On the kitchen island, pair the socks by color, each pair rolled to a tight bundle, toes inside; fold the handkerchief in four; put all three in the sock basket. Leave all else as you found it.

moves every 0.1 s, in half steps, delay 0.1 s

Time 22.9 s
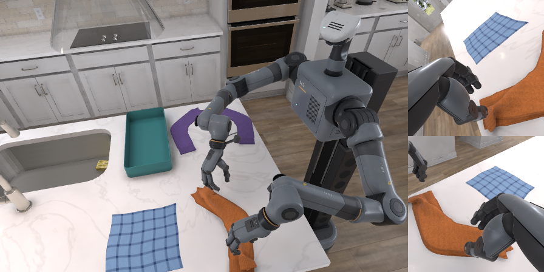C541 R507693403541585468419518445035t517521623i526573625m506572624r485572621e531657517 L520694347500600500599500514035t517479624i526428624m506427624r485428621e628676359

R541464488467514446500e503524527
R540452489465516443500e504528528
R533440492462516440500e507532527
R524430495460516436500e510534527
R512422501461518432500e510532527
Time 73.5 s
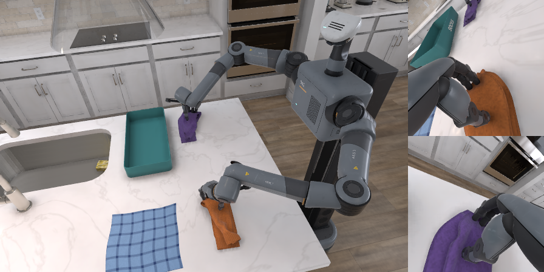C541 R468718549500600499523501597055t517511624i527582625m506582624r484582621e535636564 L499716401499600500550501413055t517489624i527418625m506417624r484418621e595657359

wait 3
Rt500501500
hold
hold
L501512498
L501508498m500500499
Ri500499500
hold
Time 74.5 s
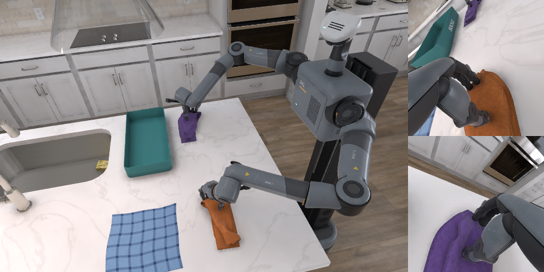C541 R468718549500600500523500597054t517512624i527582625m506582624r484582621e535636564 L499716401499600501550501414055t517489624i527418625m506418624r484418621e595657359

R500504500500500500500m500500501 Li500501500
hold
Rt500503500i500497500m500497500r500497500 Lt500497500i500503500m500502501r500503500
Rt500505500i500495500m500494500r500495500 Lt500495500i500505500m500504501r500505500
Rr500495500 Lm500505500
Rt500504500i500495500m500495500r500495500 Lt500496500i500505500m500505500r500505500
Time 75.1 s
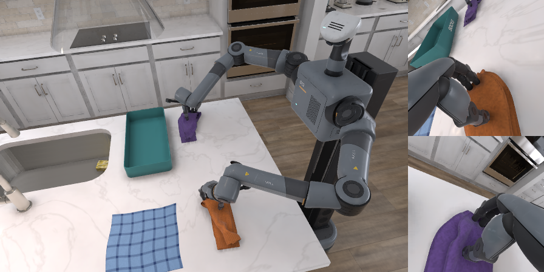C541 R468718549500600500523500597050t517514624i527580625m506579625r484580621e535636564 L499716401499600501550501413051t517486624i527419625m506419625r485421621e595657359

Rt500504500i500495500m500494500r500495500 Lt500496500i500505500m500505500r500505500
R498504499t500504500i500495500m500494500r501494500 L501508498t500496500i500505500m500505500r500505500
Rt500504500i500495500m500494500r501494500 Lt500496500m500505500r500505500
Rt500504500i500495500m500494500r501494500 Lt500496500i500505500m500505500r500505500
Rt500505500i500495500m500494500r501494500 Lt500496500m500505500r500505500
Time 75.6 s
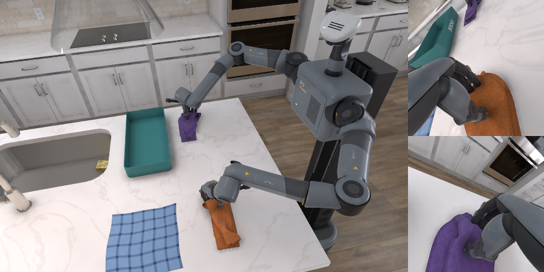C541 R468718549500600500524500597038t517518624i526574625m506571625r485571621e535636564 L499716401499600500550501413039t517481624i526424624m506426625r485428621e595657359

Rt500505500i500495500m500494500r501494499 Lt500496500i500504500m500505500r500505500
Rt500506500i500495500m500494500r501494499 Lt500495500i500504500m500505500r500505500
Rt500506500i500495500m500494500r501494500 Lt500495500i500504500m500505500r500505500
Rt500506499i500495500m500493499 Lt500495500i500504501m500506500r500505500
Rt500507499i499495500m500493499r500495500 Lt500494500i500504501m500506500r500505500
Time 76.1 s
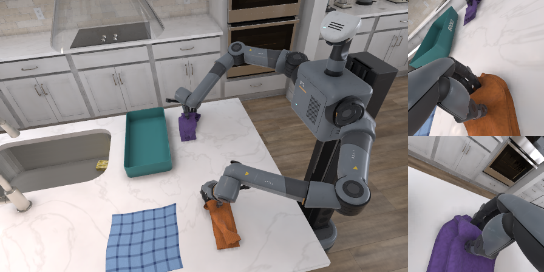C541 R468718549500600500523500597024t517524624i525567625m506563625r486562621e535636564 L500716401499600500550501413028t517475624i526429624m506432625r486436621e595657359

Ri499494500m500493500r501494500 Lt500494500i500505500m500506500r500505500
Rt500505500i499494500m500494500r500494500 Lt500493499i499507499m500507499r500505500
Rt500506500i499493500m500493499r500494500 Lt500493499i499507499m500507499r500506500
Rt500504500i499493500m500492499r501494500 Lt500492499m500507499r501506500
Rt500502499i499492499m500492498r501494499 Lt501498499i500503500m500507499r501506500
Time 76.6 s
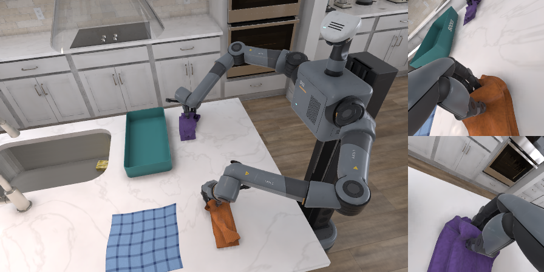C541 R468718549500600500523500597014t516528624i525560626m506556626r487554621e535636564 L500716401499600500550501413018t516471624i525435625m506439626r487443621e595657359

Ri499491499m500497499 Lt501496499i500501500m500503499r500502499
Rt501503499i499491498 Lt502483495i499508498m500506497r500499499
Rt501507499i500495498m500497498 Lt503470490i499515495m500509495
Rt502519496i499491496m500493497r500499500 Lt505464484i498519492m500512494
Rt504531490i499485493m500490495 Lt505468485i499518493
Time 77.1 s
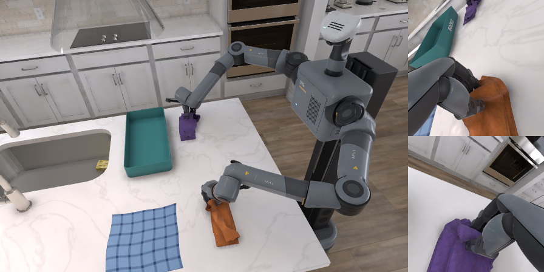C541 R468718549500600500523500597011t516525624i524553625m506552625r487549621e535636564 L499716401499600500550501413011t516466623i525438624m506441625r487446621e595657359

Rt505538484i498480490m500488493 L501510498
Rm500487493
hold
Rt506536485i498480491
Ri498479491 Lm500514494r500502500
Rm500486493
Rt506537484i498479490m500485493
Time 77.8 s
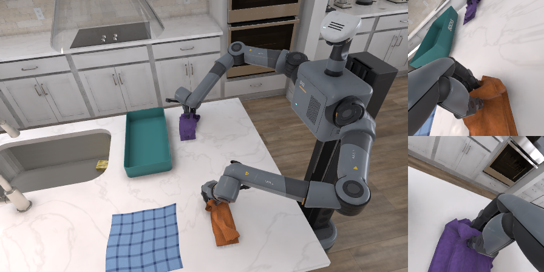C541 R468718549500600500523500597006t515530624i524552625m506552626r487549621e535636564 L500716401499600500550500413008t516464623i525439624m506440626r487445621e595657359

Ri498479490 Lt505469486
Rt506538484
Ri498479490
Li499517493
hold
Rt506539484
Ri498479490
R498504499 L501508498
R498500499 L501504498
R498492499496498499500 L501496498495502496500
R498480499489498502500 L501486498489500492500
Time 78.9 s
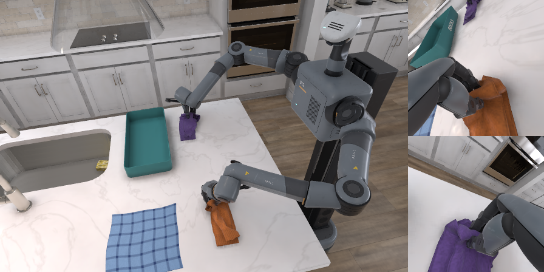C541 R468717549500600500523500597006t515529624i524550625m506552626r487549621e535636564 L500715401499600499550500413008t516464623i525439624m506440626r487445622e595657359

R500470497476500505500 L503476500479500488500i499517494
R500462497464500509500 L503466500469500482500
R501458496455500511500 L505464496460500476500
R500458490450500511500t506540483 L507462490456500475500t505468485i499517493m500514494r500502499
R497460483450500511500i498479490 L509462484454500474500
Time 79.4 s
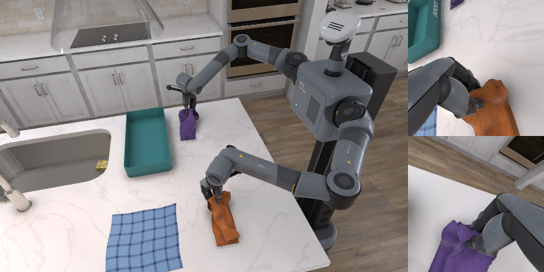C541 R467708546493595470522531593005t515529624i524549625m506552626r487549621e542631575 L501708399515595473547469417007t516464623i525441624m506441626r487445622e588652361

R493462475449500512500 L511462478454500474500m500514494
R492464474449500512500 L512464477457500474500
R494470478453500510500 L512470479459500475500
R498486486461498509500 L508486489465500480500r500502500e464482529
R501510498474498506500 L500510500475502487500
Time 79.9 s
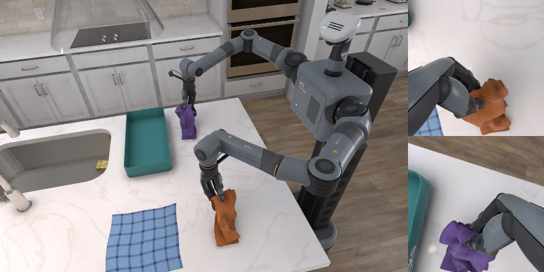C541 R465698539484571432517570569005t515528625i524548624m506551626r487549621e552628585 L505698392535572440536430438007t515465623i525442624m506441625r487446621e576645368

R504530515485500504500 L492530514486502492500
R506542529 L486542527495500496500
R511544540 L480544535
R511540545 L478540541
R514534549 L475534544
